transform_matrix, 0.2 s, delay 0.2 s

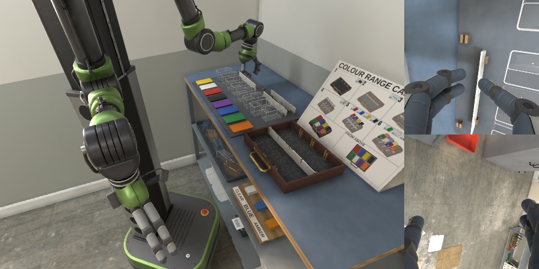R 294 -426 174, 46 -31 -83, 69 -46 56, 126, tips 0 -75 146, 12 74 147, -12 74 147. L 322 622 100, 26 19 -95, -76 -57 -32, 16, tips 0 17 145, 12 -16 147, -12 -16 147. Base. Camera 513 -628 643, -31 73 -60, 94 33 -9
right matrix: 0.561 0.688 0.460 0.294 0.828 -0.465 -0.314 -0.426 -0.003 0.557 -0.831 0.174; gripper: 0.126; thumb: 0.000 -0.075 0.146; index: 0.012 0.074 0.147; middle: -0.012 0.074 0.147
left matrix: 0.600 -0.756 0.262 0.322 -0.800 -0.570 0.187 0.622 0.008 -0.322 -0.947 0.100; gripper: 0.016; thumb: 0.000 0.017 0.145; index: 0.012 -0.016 0.147; middle: -0.012 -0.016 0.147
base: 0.000 0.000 0.000

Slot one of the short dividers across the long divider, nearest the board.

right matrix: 0.562 0.689 0.459 0.294 0.827 -0.465 -0.314 -0.426 -0.003 0.556 -0.831 0.174
left matrix: 0.605 -0.767 0.215 0.315 -0.796 -0.583 0.160 0.639 0.003 -0.268 -0.963 0.101; thumb: 0.000 0.018 0.145
